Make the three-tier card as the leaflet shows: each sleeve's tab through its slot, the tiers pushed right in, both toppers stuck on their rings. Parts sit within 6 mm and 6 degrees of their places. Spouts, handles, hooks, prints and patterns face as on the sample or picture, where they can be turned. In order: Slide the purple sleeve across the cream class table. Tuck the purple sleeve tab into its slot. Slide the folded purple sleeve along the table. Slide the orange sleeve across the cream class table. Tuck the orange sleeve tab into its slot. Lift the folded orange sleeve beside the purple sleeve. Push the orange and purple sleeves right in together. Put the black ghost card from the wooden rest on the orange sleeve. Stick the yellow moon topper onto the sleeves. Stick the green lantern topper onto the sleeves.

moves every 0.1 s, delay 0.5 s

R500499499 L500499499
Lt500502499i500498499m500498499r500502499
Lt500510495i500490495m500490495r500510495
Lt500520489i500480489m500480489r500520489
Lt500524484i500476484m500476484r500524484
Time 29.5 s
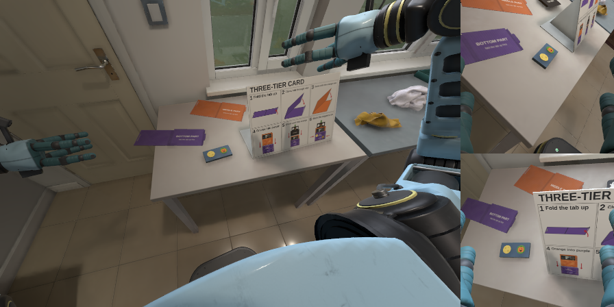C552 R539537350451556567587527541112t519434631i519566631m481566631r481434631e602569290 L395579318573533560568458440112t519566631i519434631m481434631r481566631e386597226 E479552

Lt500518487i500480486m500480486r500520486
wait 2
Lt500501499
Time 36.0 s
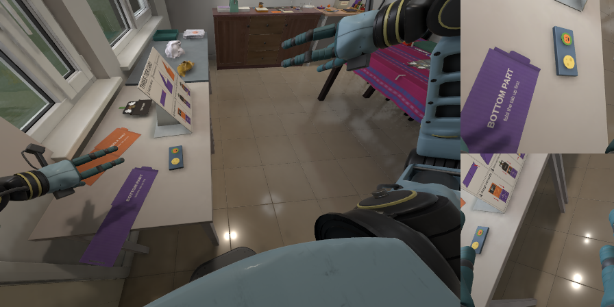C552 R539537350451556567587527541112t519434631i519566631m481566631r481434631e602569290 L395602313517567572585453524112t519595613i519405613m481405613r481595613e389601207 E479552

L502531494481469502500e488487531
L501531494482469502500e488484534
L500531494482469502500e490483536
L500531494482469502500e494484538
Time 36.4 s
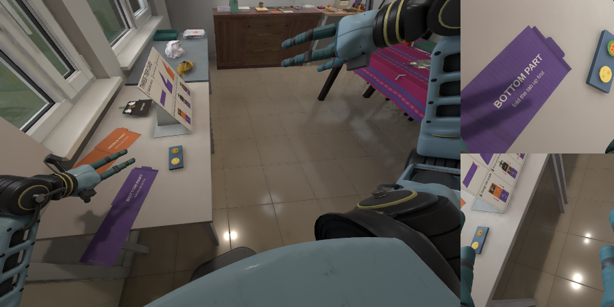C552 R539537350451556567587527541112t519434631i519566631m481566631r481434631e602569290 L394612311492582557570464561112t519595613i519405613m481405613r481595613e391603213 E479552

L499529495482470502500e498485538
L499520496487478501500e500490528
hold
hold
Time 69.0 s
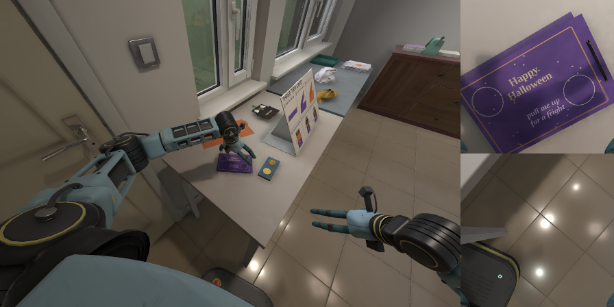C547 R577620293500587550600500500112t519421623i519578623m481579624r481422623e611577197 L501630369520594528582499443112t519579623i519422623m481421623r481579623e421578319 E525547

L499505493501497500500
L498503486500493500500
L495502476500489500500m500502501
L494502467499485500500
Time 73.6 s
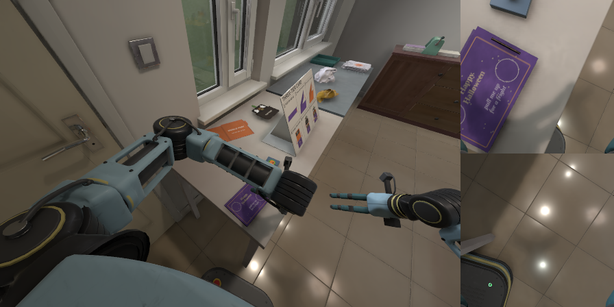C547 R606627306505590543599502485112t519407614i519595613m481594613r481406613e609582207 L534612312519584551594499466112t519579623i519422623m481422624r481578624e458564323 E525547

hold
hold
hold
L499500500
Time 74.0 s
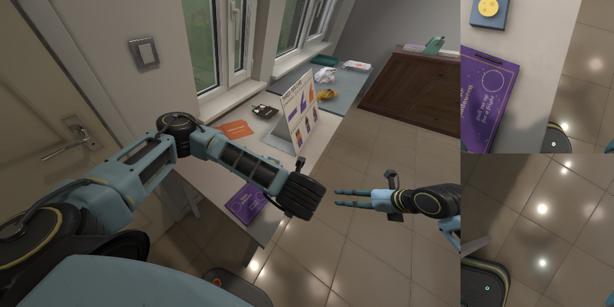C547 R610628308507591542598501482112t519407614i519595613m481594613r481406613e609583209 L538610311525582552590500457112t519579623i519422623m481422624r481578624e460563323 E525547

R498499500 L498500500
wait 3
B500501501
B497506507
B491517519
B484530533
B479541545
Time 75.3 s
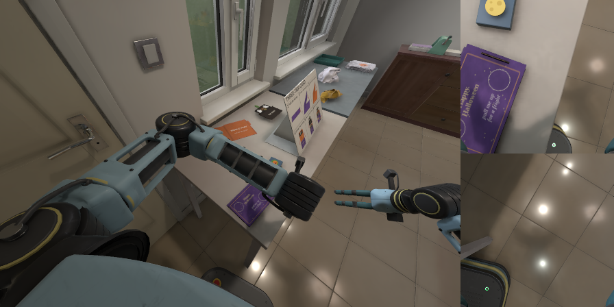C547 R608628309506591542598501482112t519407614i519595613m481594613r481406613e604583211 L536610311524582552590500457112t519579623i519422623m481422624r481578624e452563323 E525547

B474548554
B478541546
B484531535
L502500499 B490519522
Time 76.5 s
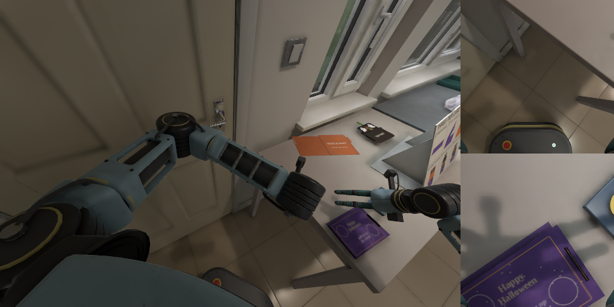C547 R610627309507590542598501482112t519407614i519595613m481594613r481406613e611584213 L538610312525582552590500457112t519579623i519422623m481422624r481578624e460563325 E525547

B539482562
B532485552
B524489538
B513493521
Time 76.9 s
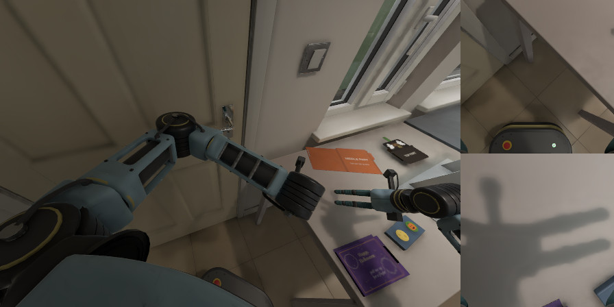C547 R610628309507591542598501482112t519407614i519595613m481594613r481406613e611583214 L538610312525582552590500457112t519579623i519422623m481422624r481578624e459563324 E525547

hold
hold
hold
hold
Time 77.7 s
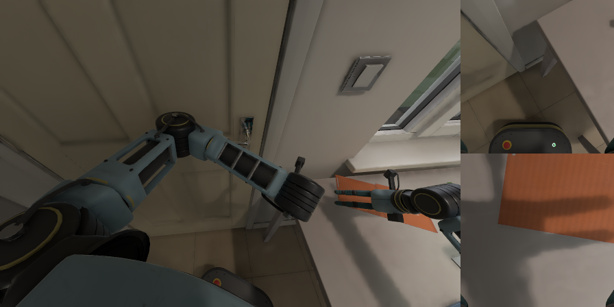C547 R609627308507590542598501482112t519407614i519595613m481594613r481406613e609583209 L537610311525582552590500457112t519579623i519422623m481422624r481578624e459563324 E525547

R505500502500501500500 L488490498505495504500e506489500
R511502506499502500500 L478481497509490507500e514475498
R516503508499503500500 L470474496513486510500e519462497
R518504507498503500500 L467472496514485511500e521455493
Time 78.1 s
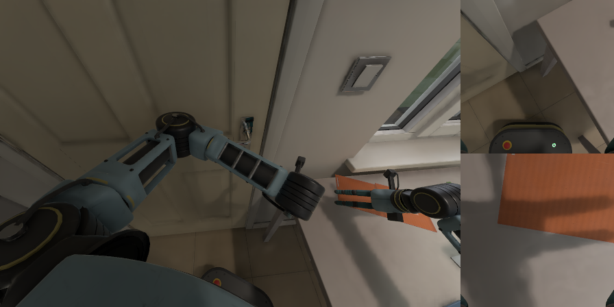C547 R610628308507591542598501482112t519407614i519595613m481594613r481406613e609583209 L538610311525582552590500457112t519579623i519422623m481422624r481578624e459563323 E525547

R518503507499503500500 L466472496515485512500e520452491
R518503508499503500500 L466473497515484513500e521453487
R518503508499503500500 L469476498515484513500e522454483
R518503509499503500500 L472479498515483512500e524454478
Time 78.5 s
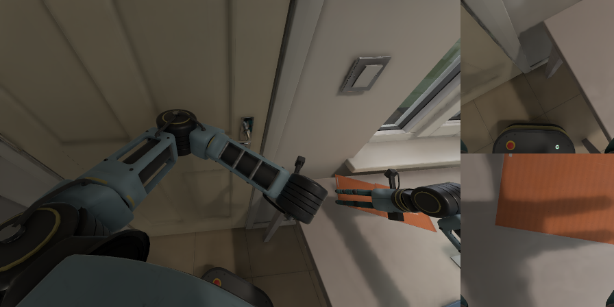C547 R612628310507591541598501481112t519407614i519595613m481594613r481406613e609584211 L534606311518579558593506463112t519579623i519422623m481422624r481578624e462556323 E525547

R518503508499504500500 L477485500515483512500e526457473
R518503508499504499500 L481490501513485511500e524462472
R518503508498504499500 L485496503505494505500e507468482
R518503508 L489500504496503497500e486477498
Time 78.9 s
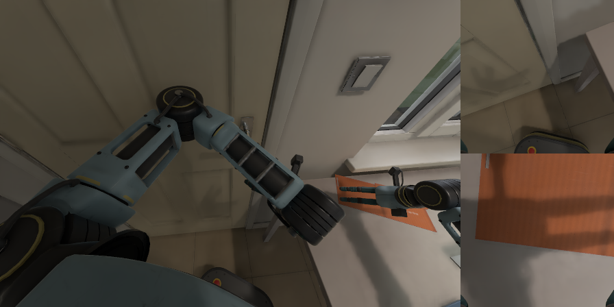C547 R618629312508592539597501478112t519407614i519595613m481594613r481406613e608584215 L523598310497570572596523481112t519579623i519422623m481422624r481578624e469541319 E525547

R518503508499503500500 L493506506489510492500
R517502509499503500500 L497511508487514489500
R518503508499504500500 L503518508486515489500
R518503508499503500500 L508522509485516488500
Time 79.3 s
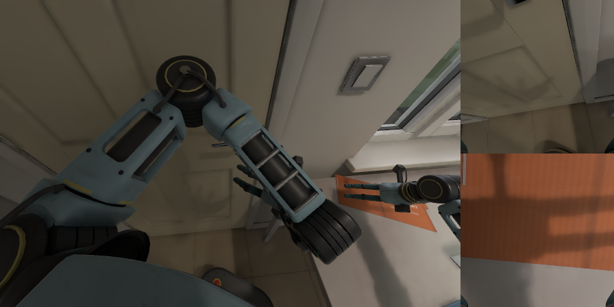C547 R625631315509592537596501474112t519407614i519595613m481594613r481406613e607585220 L515593310477556580593536502112t519579623i519422623m481422624r481578624e476528311 E525547

R519503508499503500500 L511525509485515488500
R518503508498503499500 L511526510485516488500
R518503508498504499500 L511527511486516488500
R516503507 L510526510486515489500
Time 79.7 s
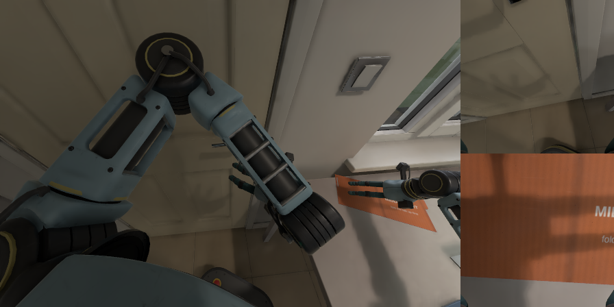C547 R631632318510593535596501470112t519407614i519595613m481594613r481406613e606584225 L514595313490565575595528489112t519579623i519422623m481422624r481578624e466525315 E525547

R512502505 L507518507490511492500
R506500502 L504510503
R501499500500501500500
hold
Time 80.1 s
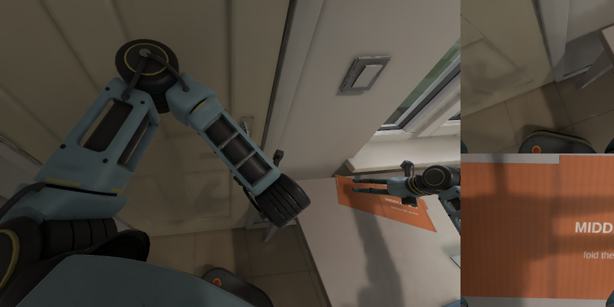C547 R638634321511594533594501467112t519407614i519595613m481594613r481406613e604583232 L518604316511577563594512468112t519579623i519422623m481422624r481578624e453530321 E525547

hold
hold
E492500
E470499
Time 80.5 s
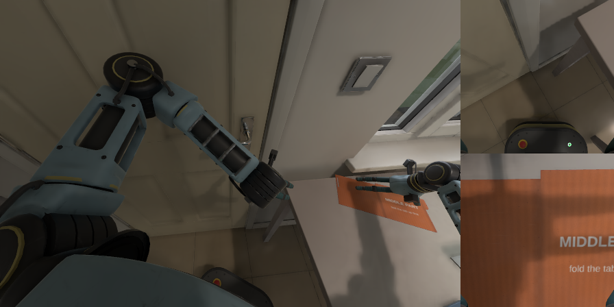C547 R642635322512594532594500465112t519407614i519595613m481594613r481406613e603582235 L521610317525582552590500457112t519579623i519422623m481422624r481578624e447533323 E525547

E437498
E404497
E380497
E370497
E377497
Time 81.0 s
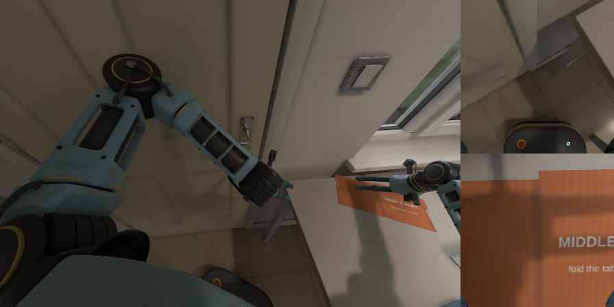C547 R640635325511594532594500466112t519407614i519595613m481594613r481406613e603582237 L520610318524582552591500458112t519579623i519422623m481422624r481578624e445534323 E524547

L499499499 E398498
E433498
hold
R500499499
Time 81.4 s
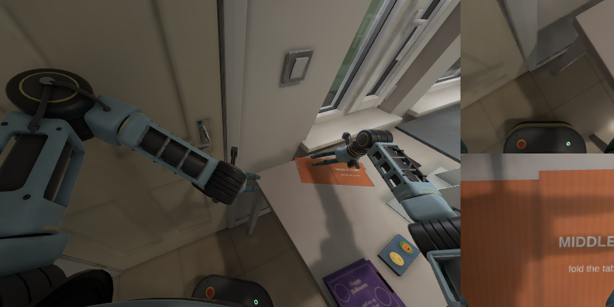C547 R591635375498594534600500506112t519407614i519595613m481594613r481406613e591582280 L482610322502582557600500497112t519579623i519422623m481422624r481578624e412534296 E501546

hold
hold
hold
hold
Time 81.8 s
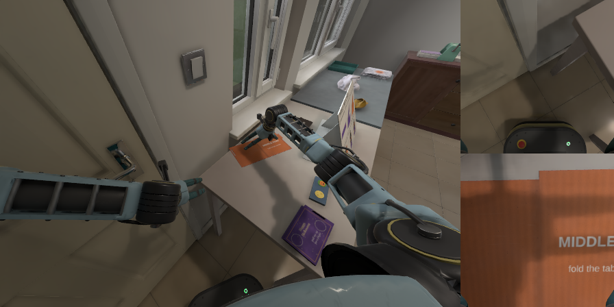C546 R523635402484594530589500546112t519407614i519595613m481594613r481406613e562582315 L446611310478582553592500538112t519579623i519422623m481422624r481578624e392534258 E477546

R496498500501499500500
R492500502
R492509502500499500500
R495519501
R498522499
R500519499
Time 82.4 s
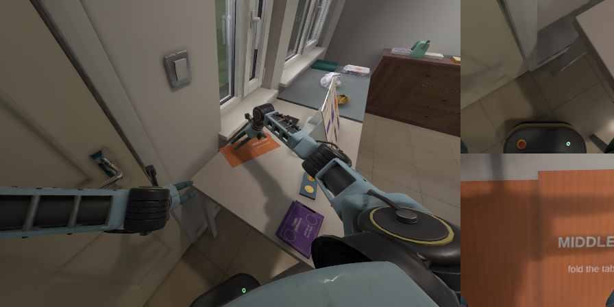C546 R518635403483594530588500548112t519407614i519595613m481594613r481406613e559582317 L443611308477582552591500541112t519579623i519422623m481422624r481578624e391534255 E475546

R500513498
R500509497
R498504492501501500500
R497503484500502500500
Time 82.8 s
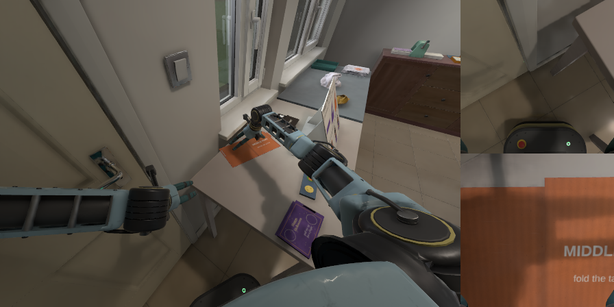C546 R516639404483594529587500549112t519407614i519595613m481594613r481406613e556583317 L443611308477582552591500541112t519579623i519422623m481422624r481578624e391534255 E475546

R495503474500504500500
R493503466500506500500
R492503461500507500500m500498502
R492502458500508500500
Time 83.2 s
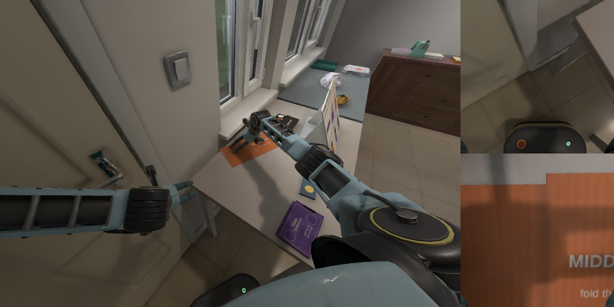C546 R516643404483594530587500549112t519407614i519595613m481596612r481405612e555584317 L443611308477582553591500541112t519579623i519422623m481422624r481578624e391534255 E475546

R491502457500508500500r500502502e524507486
R491503457500507500500m500497502r500503502e522505487
R491503457500507500500
R492503457499507500500m500497502r500503502
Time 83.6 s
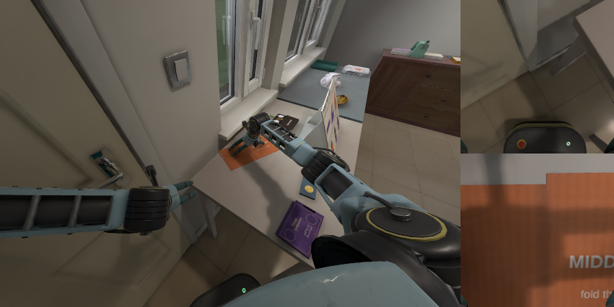C546 R514643397485594531589500545112t519407614i519595613m481596612r481404612e563588313 L443611308477582553591500541112t519579623i519422623m481422624r481578624e391534256 E475546

R492504457499507500500
R492504457499507500500m500499501
R492504457500508500500
R492504456500508500500m500499501r500501500
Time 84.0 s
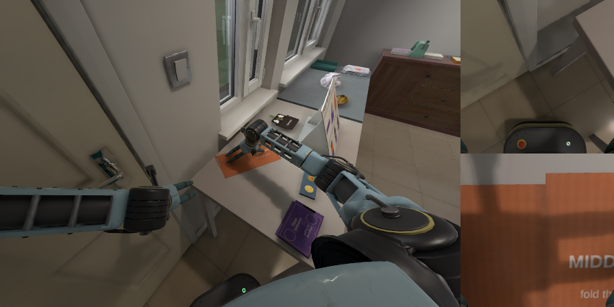C546 R511643384487594533593500537112t519407614i519595613m481594613r481405612e571590309 L443611308477582553591500541112t519579623i519422623m481422624r481578624e391534256 E475546

R492504456500508499500r500499500
R492504456500507499500r500499499
R492504457500507499500r500499499
R493503457500507499500r500501500e503506493
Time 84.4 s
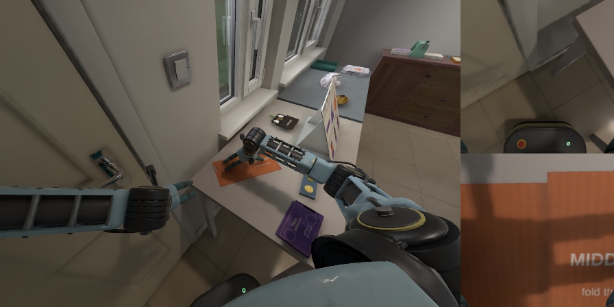C546 R509643370490594533596500529112t519407614i519595613m481594613r481407614e576592305 L443611309477582553591500541112t519579623i519422623m481422624r481578624e391534256 E475546

R493503457499507500500m500497502
R493503458499507500500
R494504463500507500500
R495504471500505500500
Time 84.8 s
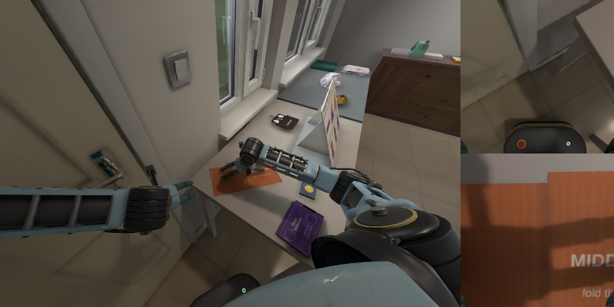C546 R506643357493594534598500521112t519407614i519595613m481595612r481405612e578594301 L443611309477582552591500541112t519579623i519422623m481422624r481578624e391534256 E475546

R498504481500504500500
Rm500499501
R500504495
Rr500499499
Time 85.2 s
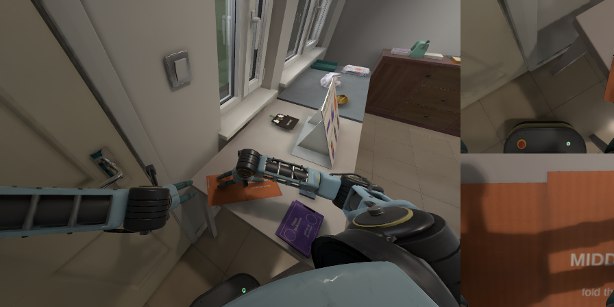C546 R503643343495594534599500513112t519407614i519595613m481594613r481406613e578596299 L443610309477582553591500541112t519579623i519422623m481422624r481578624e391534256 E475546

hold
hold
Lt500499500
Lt500496502i500503502m500503502r500497502
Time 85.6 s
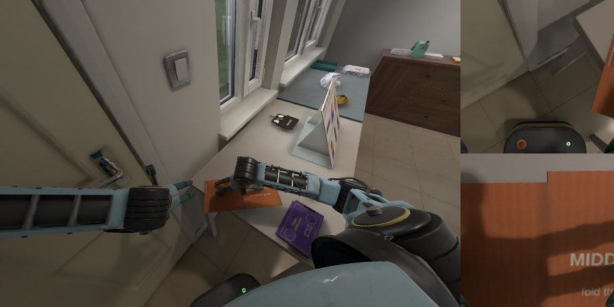C546 R503643338497594534600500509112t519407614i519595613m481594613r481406613e578597298 L443610309477582553591500541112t519579623i519422623m481422624r481578624e391534256 E475546

Lt500492505i500508505m500507505r500492505
Lt500490507i500511507m500511507r500489507
Lt500491506i500509506r500490506
Rm500497503 Li500506504m500506503
hold
Lt500499500
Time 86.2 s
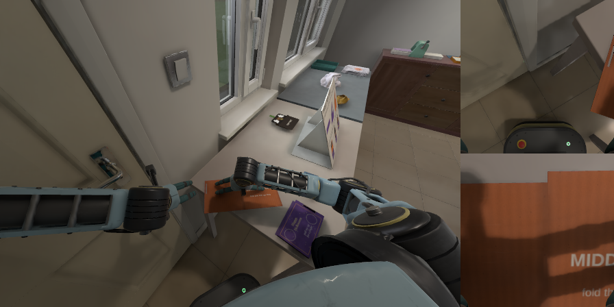C546 R503643338497594534600500509112t519407614i519595613m481595612r481405613e578597298 L443610309477582553591500541112t519575626i519424625m481424626r481576625e391534256 E475546

hold
R500499498t500513509i500487509m500485510r500513509
R500493498
R500485498t500512508r500513509
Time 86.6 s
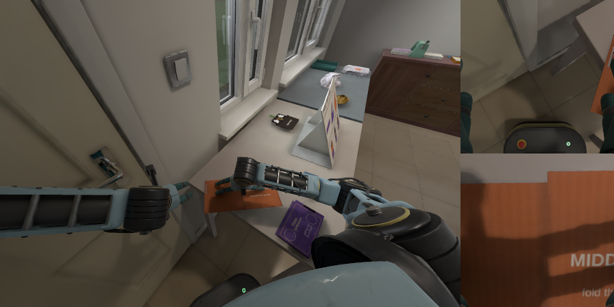C546 R503643338497594534600500509112t519407614i519595613m481595612r481406613e578597298 L443610309477582553591500541112t519566631i519434631m481433631r481566631e391534256 E475546

R500477499t500503501i500493504m500488507r500512507
R495476499501496500500t500501500i500498500m500495503r500505502
R485481497501489501500t500501500i500499500m500497502r500504502
R477489495500484502500i500497502r500501501
R472493495500480502500t500504502i500492504m500495503r500506503e488499508
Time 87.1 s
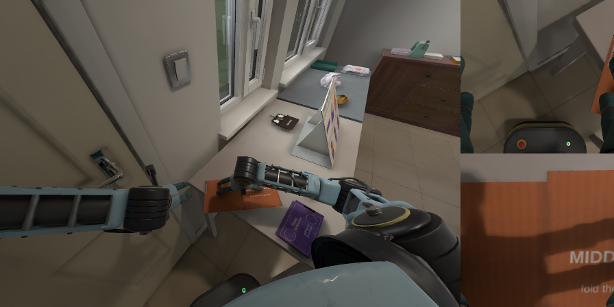C546 R503641337497594534600500509112t519419622i519583621m481586619r481414619e578597298 L443610309477582553591500541112t519566631i519434631m481433631r481566631e391534256 E475546

R470495495500479502500t500499500i500499501m500499500r500499500e488499508
R470496495500479502500t500500501r500499500e487500508
R470496495500479503500t500499500i500502499m500501500r500499500e487501507
R470496494500478503500i500501499m500501500
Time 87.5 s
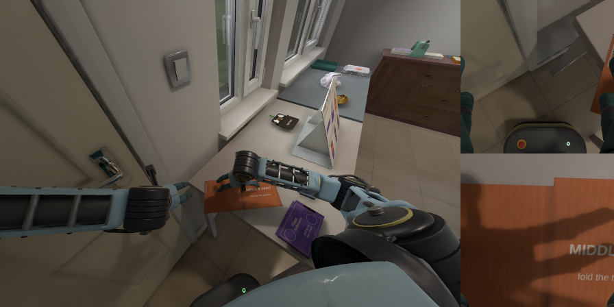C546 R499635337493594534598501518112t519421623i519580622m481580623r481421623e576596300 L443610308477582553591500541112t519566631i519434631m481433631r481566631e391534255 E475546

R470496495500478503500
R470496495500478503500
R470496495500479503500
R470496495500479503500
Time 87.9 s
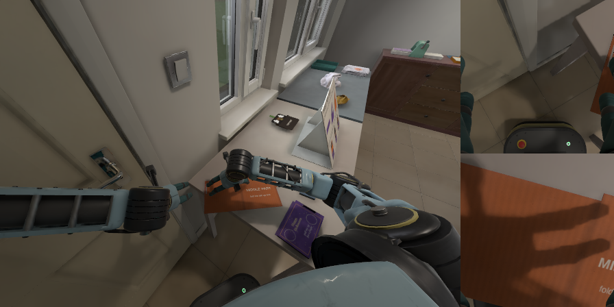C546 R489634335483594531591503541112t519421624i519578624m481578623r481421623e572596303 L443611308477582552591500541112t519566631i519434631m481433631r481566631e391534255 E475546

R470496495501479503500
R470496495501479503500
R475496496501482502500
hold
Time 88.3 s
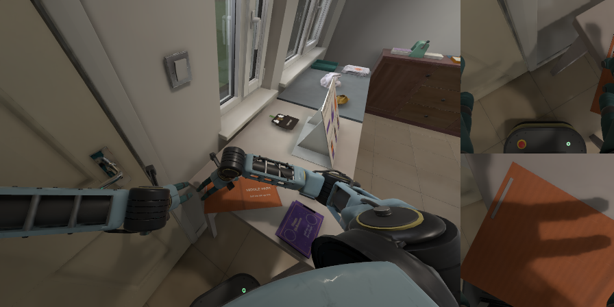C546 R478632334473593525578506562112t519421624i519578623m481579623r481421624e567597305 L443611308477582552591500541112t519566631i519434631m481433631r481566631e391534255 E475546

R493498498500495501500
hold
hold
hold
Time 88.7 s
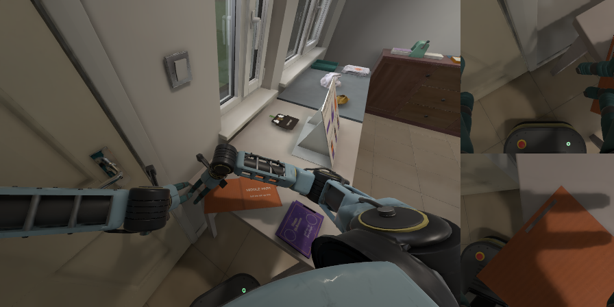C546 R469631332466592518561507579112t519421624i519578623m481579623r481421624e561597307 L443611308477582552591500541112t519566631i519434631m481433631r481566631e391534255 E475546

B499500499
B492503493
B479507481
B466512468
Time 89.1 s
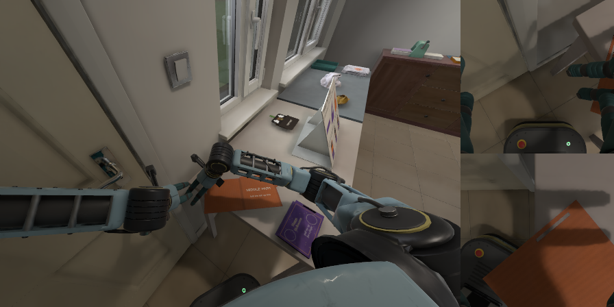C546 R467631332464592517557507582112t519421624i519578623m481579623r481421624e560597308 L443611308477582553591500541112t519566631i519434631m481433631r481566631e391534255 E475546

B455517459
B448520453
B446520451
B449519453
B456516459
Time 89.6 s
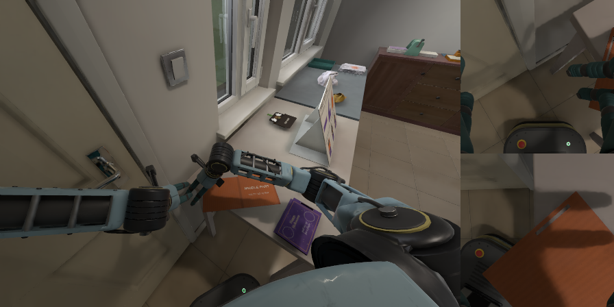C546 R467631331464592516557508581112t519421624i519578623m481579623r481421624e562597302 L444611307477582552591500541112t519566631i519434631m481433631r481566631e393534252 E475546

B467512469
B480507481
B494500492
B505490492
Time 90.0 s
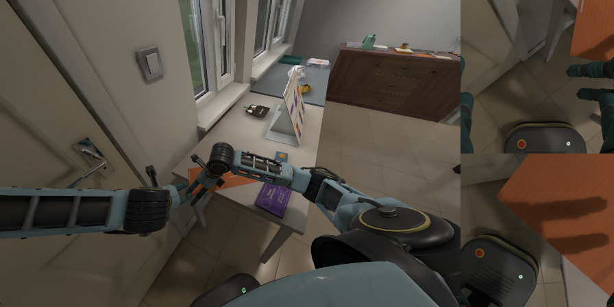C546 R467631332464592517557507582112t519421624i519578623m481579623r481421624e561597304 L443610308477582553591500541112t519566631i519434631m481433631r481566631e392534255 E475546

B511477484
B515465473
B518454465
B521447459
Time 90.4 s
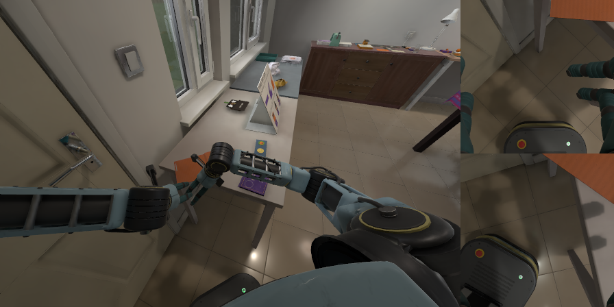C546 R466631333464592517557507582112t519421624i519578623m481579623r481421624e559597310 L443611309477582553591500541112t519566631i519434631m481433631r481566631e391534258 E475546

B522444457
B522445457
B520449460
B518457466
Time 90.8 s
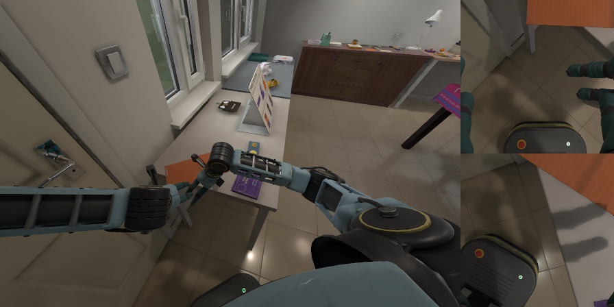C546 R468631333465592517558507581112t519421624i519578623m481579623r481421624e565597310 L444611309477582553591500541112t519566631i519434631m481433631r481566631e395534260 E475546

B514467474
B509480484
B503492494
hold
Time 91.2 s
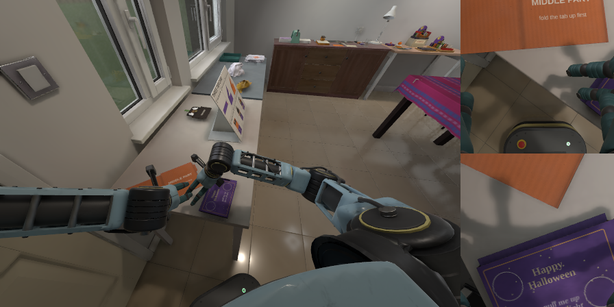C546 R467631332464592517557508582112t519421624i519578623m481579623r481421624e563597308 L443611308477582552591500541112t519566631i519434631m481433631r481566631e393534258 E475546

hold
hold
L502500502500500500500
hold
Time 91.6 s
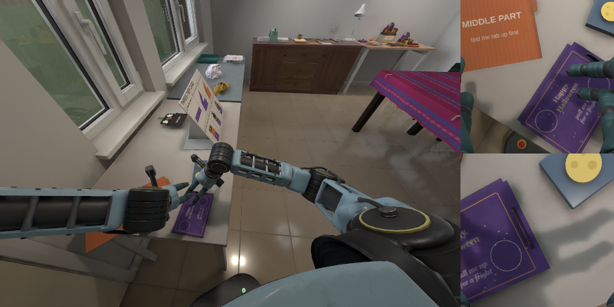C546 R466631331464592517557508582112t519421624i519579623m481579623r481421624e558597306 L443611307476582552591500541112t519566631i519434631m481433631r481566631e389534254 E475546

L500500499
hold
hold
hold
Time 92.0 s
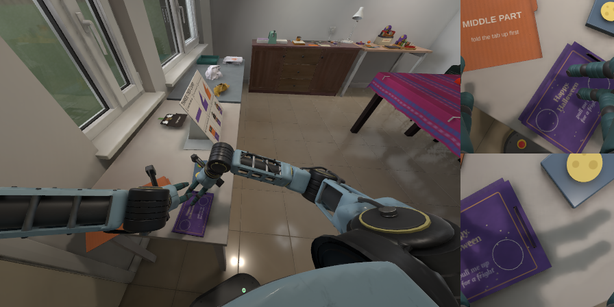C546 R467631332464592517557507582112t519421624i519579623m481579623r481421624e560597308 L444611308477582553591500541112t519566631i519434631m481433631r481566631e391534256 E475546

R499500499500499500500 L497501499t500499500i500501500m500502500r500499500
R490499498500493501500 L478507497496499497500t500488500i500512500m500513500r500488500
R480499497500486502500 L456513495493498493500
R472499496500481502500 L439518493490497491500t500489500i500511500m500512500r500490500
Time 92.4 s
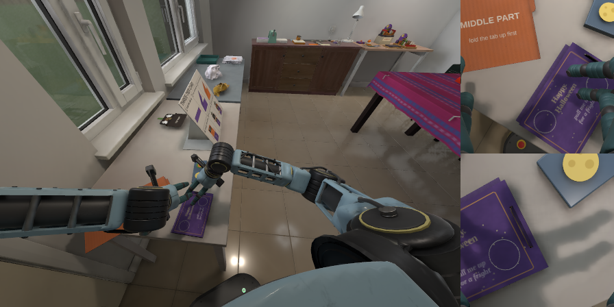C546 R467631332464592517557507582112t519421624i519579623m481579623r481421624e560597308 L443611308477582553591500541112t519566631i519434631m481433631r481566631e391534255 E475546

R468499495500479502500 L432521492489496490500t500489499i500510499m500511499r500490499
R469499495501479502500 L431522492489496490500t500489497i500510500m500512497r500490500e469513449
R470499496501479503500 L432522493489496489500t500489491i500510495m500512491r500490496e476512453
R470499496500479503500 L432521493489497489500t500483482i500511488m500516484r500489488e481513457
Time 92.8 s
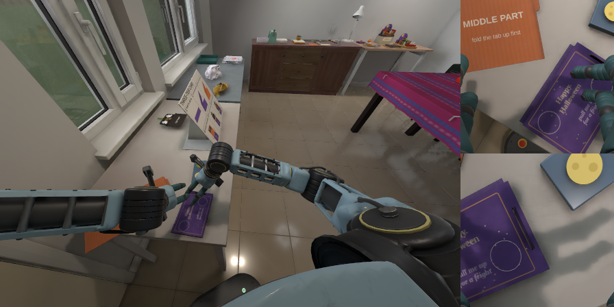C546 R464631332462592514552508585112t519421624i519579623m481579623r481421624e557597308 L437613308479584549591499541097t519556632i519442632m481443631r481557632e386535251 E475546

R469499495500479503500 L432521493489497490500t500485484i500516483m500515484r500485484e485520464
R469499496500479503500 L431521493489497490500t500489488i500515484m500512487r500485484e489523472
R469499495500479503500 L431522493489496490500t500496496i500511488m500508492r500488488e493519481
R469499496500478503500 L431522492489496490500t500498497i500504495m500503496r500493492e497514492
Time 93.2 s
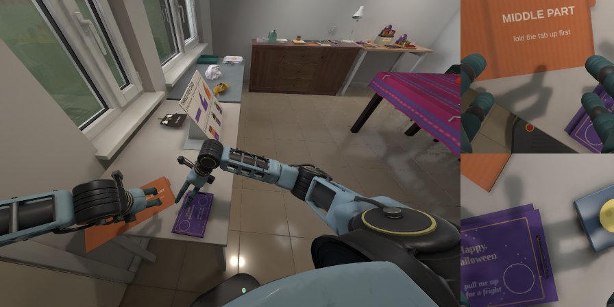C546 R454631331458591505530508595112t519421624i519579623m481579623r481421624e550596310 L416620306488592537589494546072t519542628i519454631m481457628r481546631e375540234 E475546

R469499496500478503500 L432522492489496491500t500498498i500502497m500502498r500498497
R470499496501479503500 L432521493489497491500t500499500i500501500
R472499496501480503500 L436520494490497491500t500497499i500505498m500505498r500496499
R480499497501486502500 L455514495493498493500t500500499i500502499m500501500r500499499
